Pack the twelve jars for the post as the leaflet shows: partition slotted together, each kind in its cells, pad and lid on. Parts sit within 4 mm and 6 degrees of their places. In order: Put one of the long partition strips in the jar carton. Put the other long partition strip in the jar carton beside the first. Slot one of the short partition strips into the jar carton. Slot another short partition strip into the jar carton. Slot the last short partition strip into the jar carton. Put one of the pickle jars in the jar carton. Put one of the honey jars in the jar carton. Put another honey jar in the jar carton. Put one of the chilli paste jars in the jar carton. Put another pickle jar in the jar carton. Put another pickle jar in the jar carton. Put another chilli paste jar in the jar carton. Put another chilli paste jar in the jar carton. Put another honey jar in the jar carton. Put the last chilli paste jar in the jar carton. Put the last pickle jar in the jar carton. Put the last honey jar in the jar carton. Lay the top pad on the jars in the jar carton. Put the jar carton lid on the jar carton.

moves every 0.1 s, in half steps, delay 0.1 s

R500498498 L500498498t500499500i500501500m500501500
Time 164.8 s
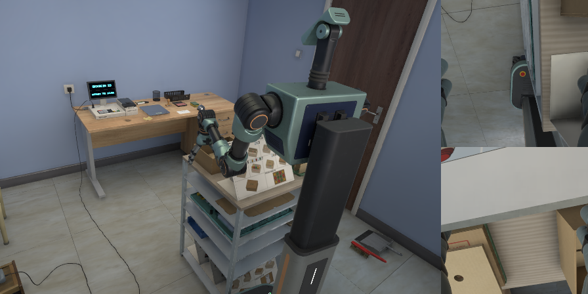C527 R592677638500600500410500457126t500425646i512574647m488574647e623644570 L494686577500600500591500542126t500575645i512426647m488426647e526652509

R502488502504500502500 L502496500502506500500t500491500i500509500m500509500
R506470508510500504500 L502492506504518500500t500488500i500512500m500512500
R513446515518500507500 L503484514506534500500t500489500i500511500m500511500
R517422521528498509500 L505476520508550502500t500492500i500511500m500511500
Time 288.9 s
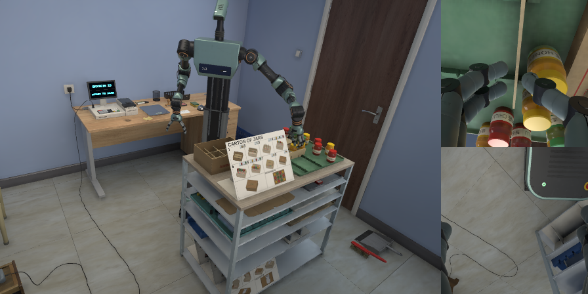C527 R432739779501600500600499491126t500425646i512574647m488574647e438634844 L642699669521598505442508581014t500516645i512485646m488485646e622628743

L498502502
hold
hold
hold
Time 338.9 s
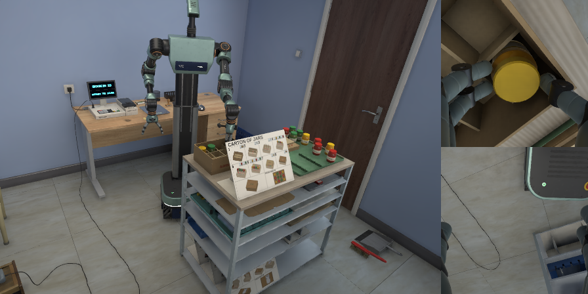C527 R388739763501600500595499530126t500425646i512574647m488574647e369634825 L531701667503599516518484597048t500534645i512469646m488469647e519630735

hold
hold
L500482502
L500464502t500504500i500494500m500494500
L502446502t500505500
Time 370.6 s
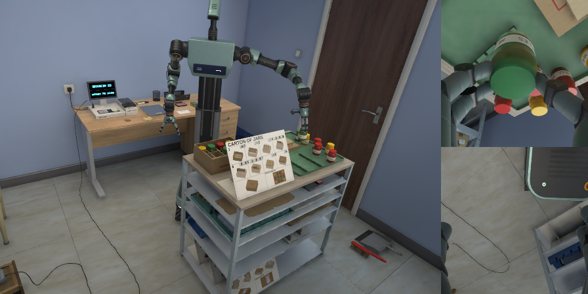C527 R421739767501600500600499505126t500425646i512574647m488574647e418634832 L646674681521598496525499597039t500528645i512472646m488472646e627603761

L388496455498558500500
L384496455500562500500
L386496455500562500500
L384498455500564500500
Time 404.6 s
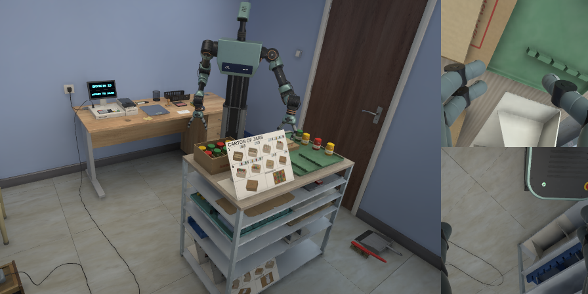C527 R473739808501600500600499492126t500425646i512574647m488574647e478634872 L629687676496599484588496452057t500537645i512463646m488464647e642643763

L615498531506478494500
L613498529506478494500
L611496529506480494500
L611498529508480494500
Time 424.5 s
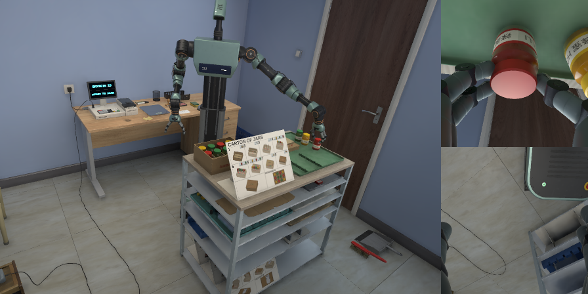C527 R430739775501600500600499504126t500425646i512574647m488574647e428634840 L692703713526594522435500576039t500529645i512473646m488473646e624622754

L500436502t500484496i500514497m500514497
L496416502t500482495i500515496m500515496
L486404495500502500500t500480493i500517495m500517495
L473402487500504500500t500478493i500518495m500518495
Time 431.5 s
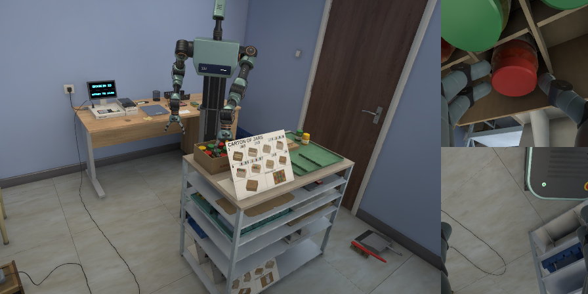C527 R430739775501600500600499504126t500425646i512574647m488574647e428634840 L522698622502594466600501508049t500534645i512468647m488468647e539632719

L502438502t500504500m500496500
L502440502
L502454502
L502474502
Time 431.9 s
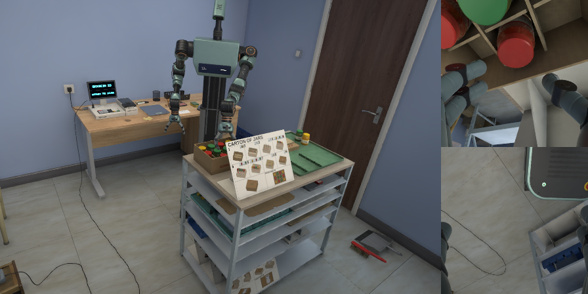C527 R430739775501600500600499504126t500425646i512574647m488574647e428634840 L522687622502594466600501508056t500537645i512464647m488464646e538633720

hold
hold
hold
B500499501
B497491509
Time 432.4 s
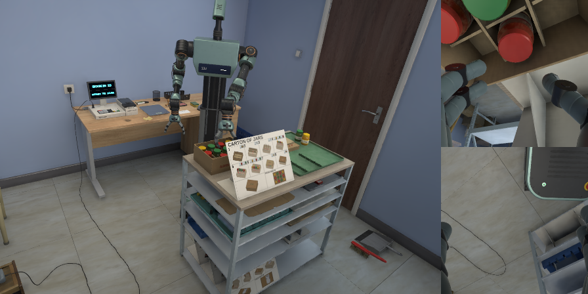C527 R430739775501600500600499504126t500425646i512574647m488574647e428634840 L522686622502594467600501508057t500537645i512464647m488464646e538633720

B492476523
B488463535
B487458539
B489463534
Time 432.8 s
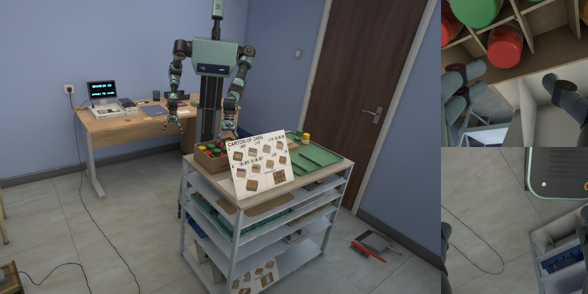C527 R421738773500600500599500512126t500425646i512574647m488574647e410634838 L526686628504594467599501515057t500537645i512464647m488464646e531633728

B493476523
L512504494500500500500
hold
hold
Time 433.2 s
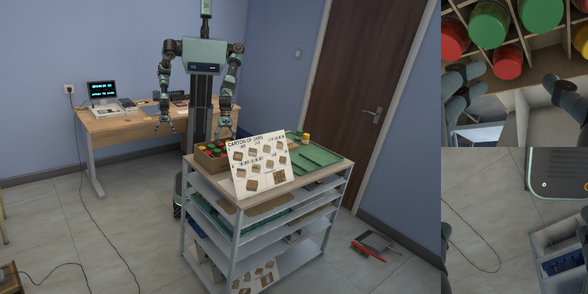C527 R412739772502600500598498518126t500425646i512574647m488574647e403634836 L524685633507594467598500521057t500537645i512464647m488464646e528633731

hold
hold
hold
hold
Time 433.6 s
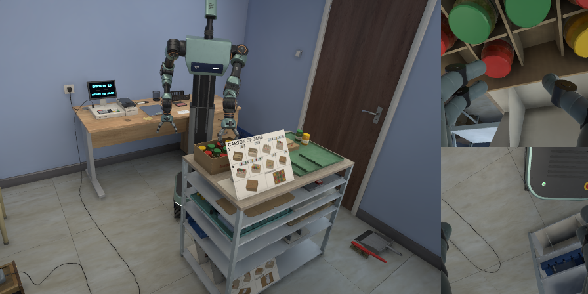C527 R414739772501600500598499518126t500425646i512574647m488574647e403634836 L526686632506594467598501521057t500537645i512464647m488464646e528633731

hold
hold
hold
L515498515500496500500
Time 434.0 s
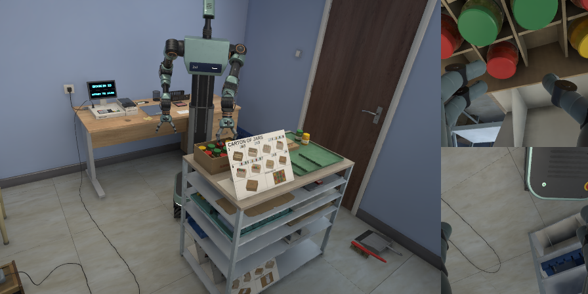C527 R414739772501600500598499518126t500425646i512574647m488574647e403634836 L526686632507594467598500521057t500537645i512464647m488464646e528633731

L529496529500490500500
L550498546500482500500
L572498559500472500500
R502498502 L585500568500464500500
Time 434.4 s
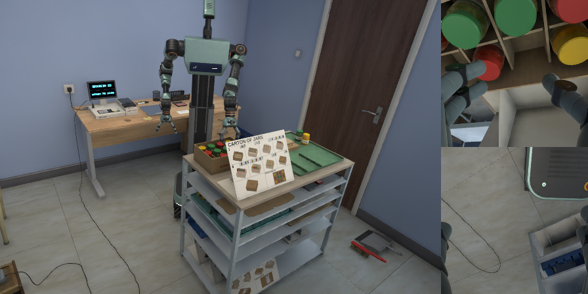C527 R413739772501600500598499518126t500425646i512574647m488574647e403634836 L534686640510594468595500531057t500537645i512464647m488464646e530641739

L593500574500458500500
L593500576500452500500
L591500574500448500500
L593500574502444498500
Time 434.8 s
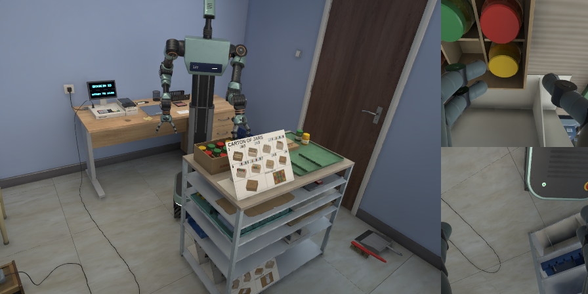C527 R414739772501600500598499518126t500425646i512574647m488574647e403634836 L554686655520594472580501560057t500537645i512464647m488464646e539649750

L593498574502442498500
L591498572500442500500
L593500574500438500500
L593500574502434500500
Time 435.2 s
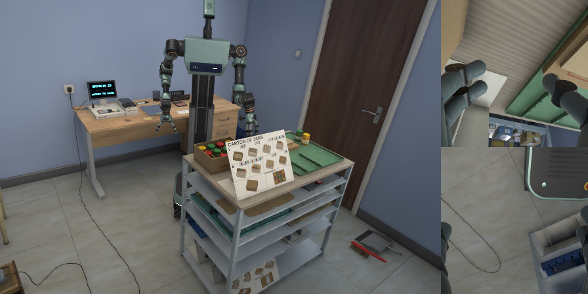C527 R414739772501600500598499518126t500425646i512574647m488574647e403634836 L575686671530594483546501589057t500537645i512464647m488464646e552653758

L591500574502434500500
L591500572500436500500
L593500572500432500500
L593498572500432500500
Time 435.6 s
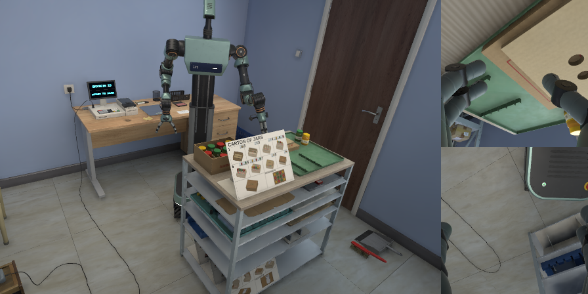C527 R414739772501600500598499518126t500425646i512574647m488574647e403634836 L595686687534594500498501600057t500537645i512464647m488464646e570651765

L593498572502434500500
L591498572502436500500
L593498572500436500500
L593500574500436500500
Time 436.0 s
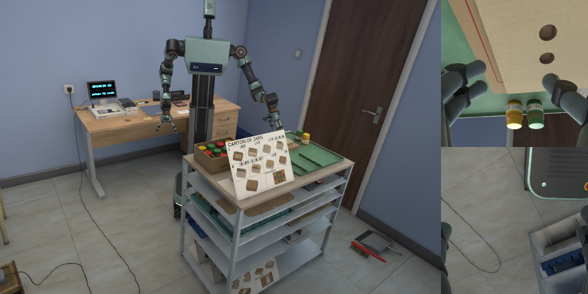C527 R414739772501600500598499518126t500425646i512574647m488574647e403634836 L616687704530594517450500587057t500537645i512464647m488464646e589642772

L593498574500438500500
L593498574500442500500
L591498572500444500500
L593498572500448500500
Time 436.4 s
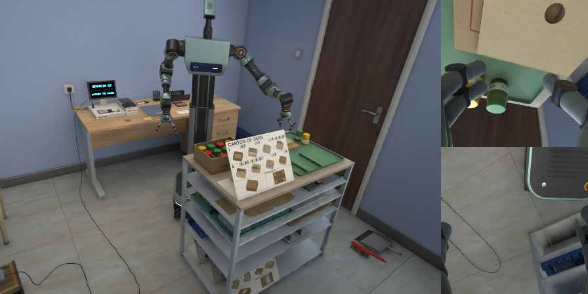C527 R414739772501600500598499518126t500425646i512574647m488574647e403634836 L636687720519594529417500555057t500537645i512464647m488464646e604630780

L593496572500452498500
L593498574500456498500
L587502572500462500500
L578514563500470500500
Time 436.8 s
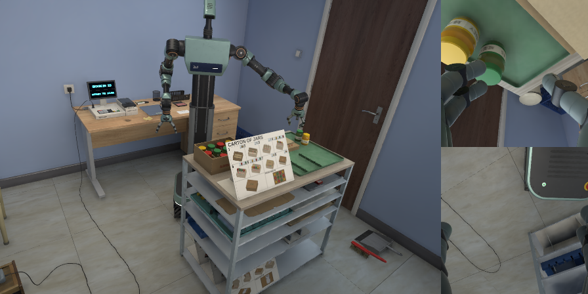C527 R414739772501600500598499518126t500425646i512574647m488574647e403634836 L657687736507594534402500522057t500537645i512464647m488464646e611620782

L562528549500478498500
L535536529500488498500
L510534510
L500522502500500498500
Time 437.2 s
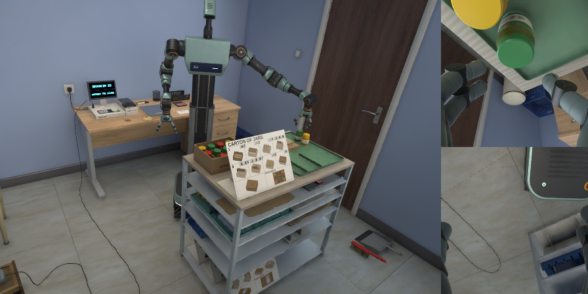C527 R414739772501600500598499518126t500425646i512574647m488574647e403634836 L668694745502594534400499508057t500537645i512464647m488464646e610620777

L498506500
hold
hold
hold
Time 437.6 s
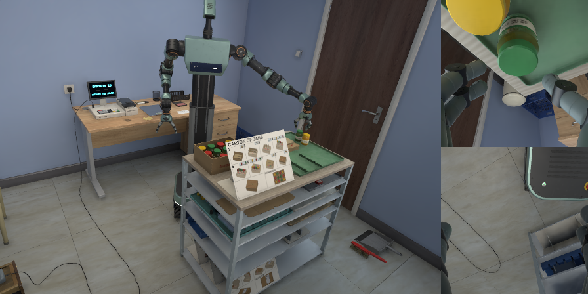C527 R414739772501600500598499518126t500425646i512574647m488574647e403634836 L668696745502594534400500508057t500537645i512464647m488464646e610621776

hold
L496496500
L494496498
hold
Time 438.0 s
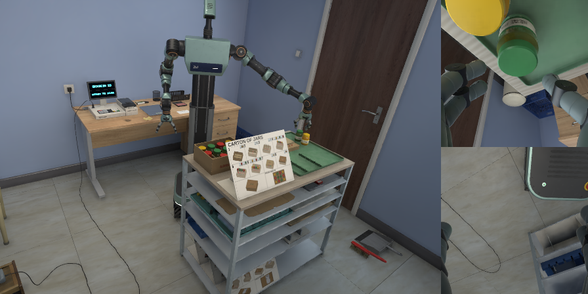C527 R414739772501600500598499518126t500425646i512574647m488574647e403634836 L668696745503594534400500508057t500537645i512464647m488464646e610621777

hold
hold
L494516502t500498500i500502500m500502500
L492534502t500493499i500505499m500505499
L494536502t500498500i500502500m500502500
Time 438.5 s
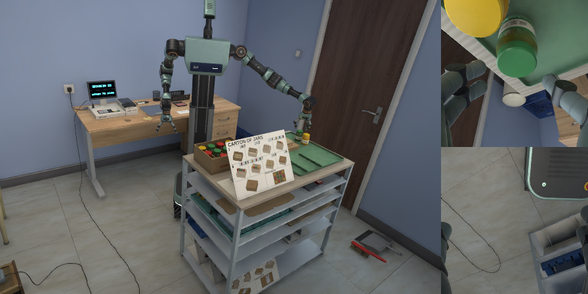C527 R414739772501600500598499518126t500425646i512574647m488574647e403634836 L667698745502594535400500508055t500537645i512464647m488465646e608622775

L496528500t500491498i500507499m500507499
L498514500t500498501i500503501m500502501
Lt500496501i500504501m500504501
Lt500502501i500504501m500504501
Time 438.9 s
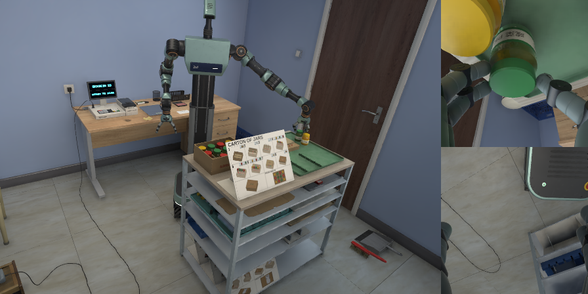C527 R414739772501600500598499518126t500425646i512574647m488574647e403634836 L667704745502594535400500508044t500531645i512470647m488469647e607623772

Li500505500m500505500
Lt500495499i500504499m500504499
Lt500482495i500510497m500510497
Lt500473491i500517495m500517495
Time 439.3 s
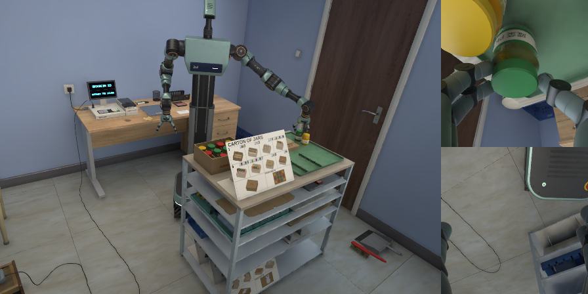C527 R414739772501600500598499518126t500425646i512574647m488574647e403634836 L667704745503594534400500508040t500529645i512472647m488472647e607623772

L498494500t500473490i500520494m500519494
L498482500
L498464502t500476491
L498438502t500477492i500519494m500518495
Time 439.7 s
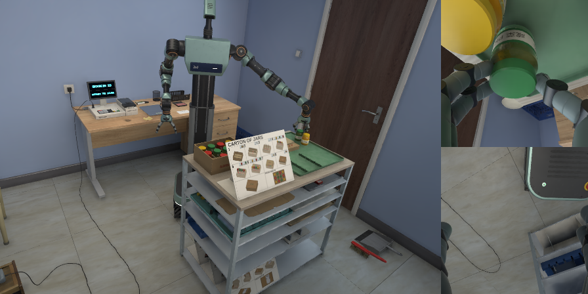C527 R414739772501600500598499518126t500425646i512574647m488574647e403634836 L667701745502594534400500508039t500528645i512472647m488472646e608623775

L498416500t500478493i500518495m500517495
L490404494500504500500
L477406483500508500500t500479493
L456426460500516500500i500517495
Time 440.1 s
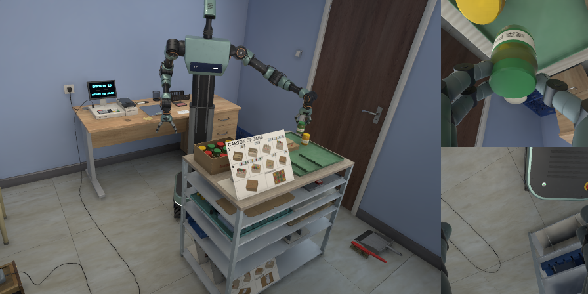C527 R414739772501600500598499518126t500425646i512574647m488574647e403634836 L665682743504594534401501511039t500528645i512472647m488472646e614615784

L434448437500528502500m500516495
L421470421500538502500
L415486417500544500500
L411494416500552500500
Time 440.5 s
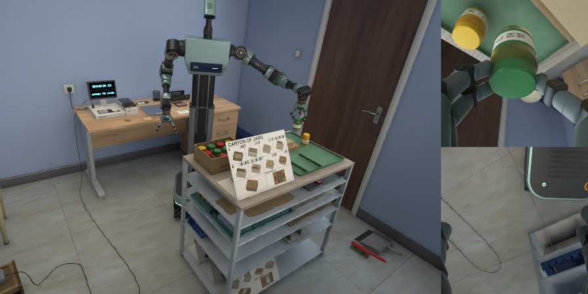C527 R414739772501600500598499518126t500425646i512574647m488574647e403634836 L650675727513594532407500537039t500528645i512472647m488472646e611620781

L411496416500556500500
L411498418500560500500
L409498418500564500500
L409496420500566500500
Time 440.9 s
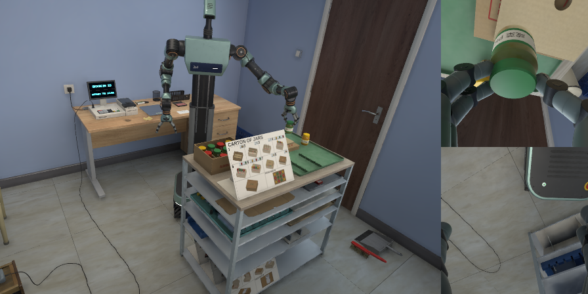C527 R414739772501600500598499518126t500425646i512574647m488574647e403634836 L631675708526594523433500574039t500528645i512472647m488472646e599633771

L409496420500570500500
L413496426500570500500
L411496426500572500500
L413496428500570500500
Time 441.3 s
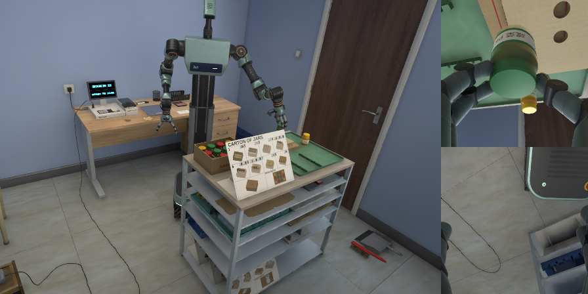C527 R414739772501600500598499518126t500425646i512574647m488574647e403634836 L612675691534594507480500598039t500528645i512472647m488472646e583643762

L411496428500572500500
L411498430500572500500
L411496430498572500500
L411496430498570500500
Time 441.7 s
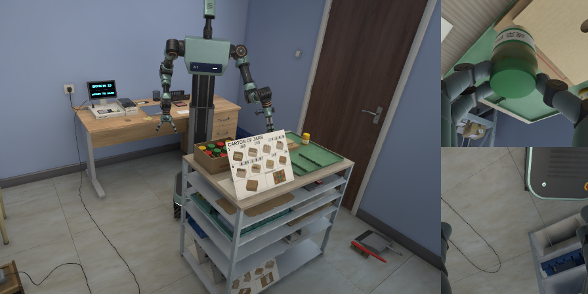C527 R414739772501600500598499518126t500425646i512574647m488574647e403634836 L593675674532594489534500594039t500528645i512472647m488472646e566648755

L409496430500570502500
L407496430500570500500
L405496430498568500500
L405496432498562500500
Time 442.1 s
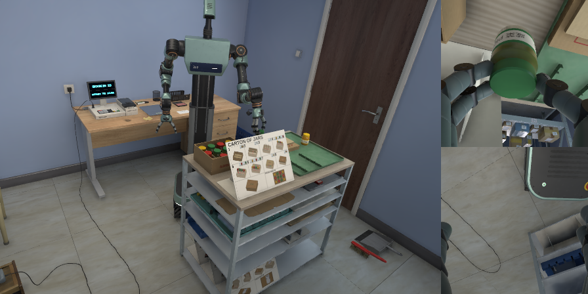C527 R414739772501600500598499518126t500425646i512574647m488574647e403634836 L572675657522594474576500565039t500528645i512472647m488472646e552647747

L407496434500558500500
L405496432500556500500
L407496432498552502500
L413496436498544502500
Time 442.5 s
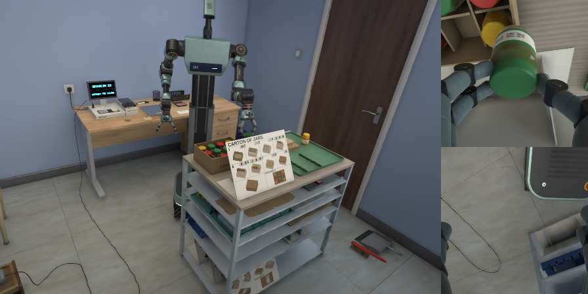C527 R414739772501600500598499518126t500425646i512574647m488574647e403634836 L552675642510594468596500528039t500528645i512472647m488472646e541641738

L418496443498536500500
L440496460500524500500
L461496474500514502500
L482494489498506502500
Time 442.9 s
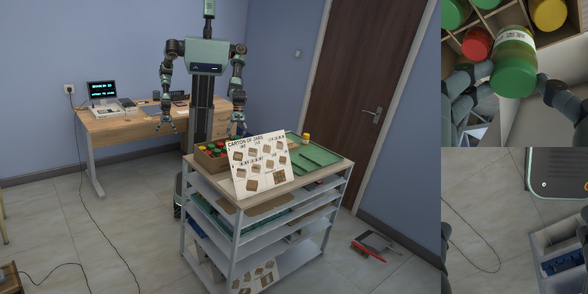C527 R413739772501600500598499518126t500425646i512574647m488574647e403634836 L537675632503594467600500508039t500528645i512472647m488472646e535632730

hold
hold
hold
hold
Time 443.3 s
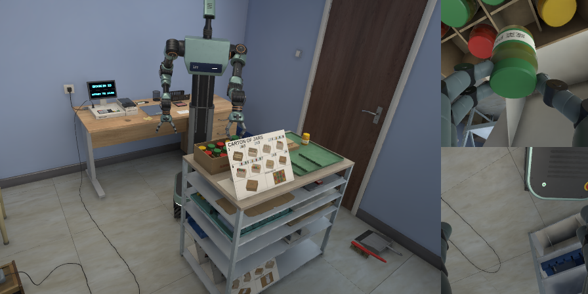C527 R414739772501600500598499518126t500425646i512574647m488574647e403634836 L537675631502594466600500508039t500528645i512472647m488472646e535632730

hold
L502498504
hold
hold
hold
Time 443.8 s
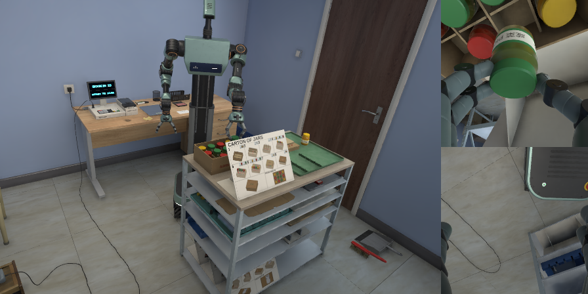C527 R414739772501600500598499518126t500425646i512574647m488574647e403634836 L537675631502594466600501508039t500528645i512472647m488472646e535633730

L500508504502500500500
L502520502
L502536502
L500550502
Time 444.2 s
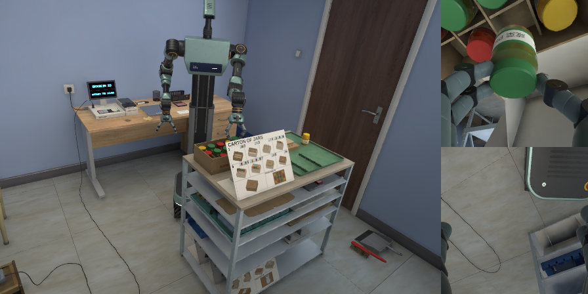C527 R413739772501600500598499518126t500425646i512574647m488574647e403634836 L537679631502594467600500508039t500528645i512472647m488472646e536633730

L500560504
L502562504
L502560504
L500556502
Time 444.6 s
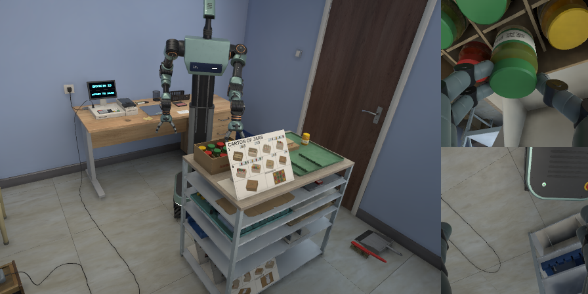C527 R414739772501600500598499518126t500425646i512574647m488574647e403634836 L537693632502594467600500508039t500528645i512472647m488472646e537633730

L500542502
L500526502t500484496i500513497m500512497
L500512502t500495499i500505499m500504499
Lt500501500i500499500m500499500
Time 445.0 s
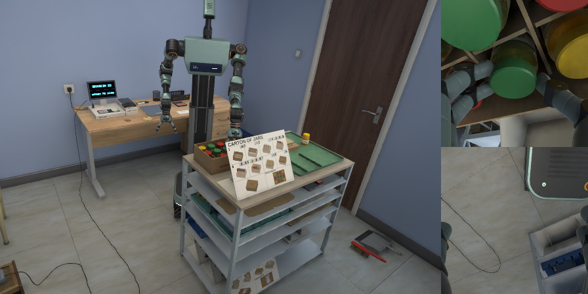C527 R414739772501600500598499518126t500425646i512574647m488574647e403634836 L537702631502594467600500508039t500528645i512472647m488472646e537631729

Lt500502500i500498500m500498500
Lt500503500i500497500m500497500
hold
Li500498500
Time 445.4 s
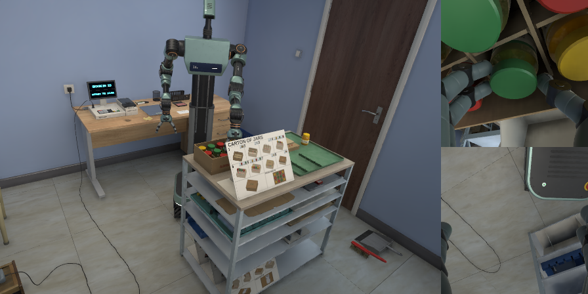C527 R414739772501600500598499518126t500425646i512574647m488574647e403634836 L537702631502594467600500508046t500532645i512469647m488469647e537631729

hold
Lt500501500
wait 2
L502480502
L502462502t500504500i500496500m500496500
L502444504t500505500m500495500
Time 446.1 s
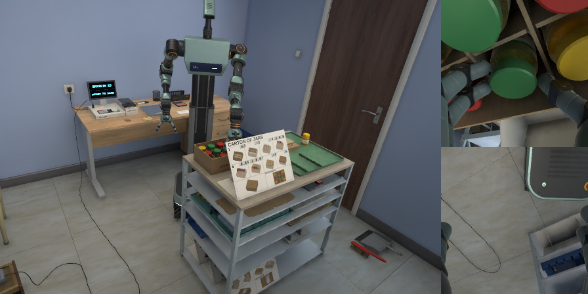C527 R414739772501600500598499518126t500425646i512574647m488574647e403634836 L537699631502594467600500508048t500533645i512468647m488468647e537632730

L508434510i500496500
L533446525502502500500
L560466544504502500500
L584484559504502500500
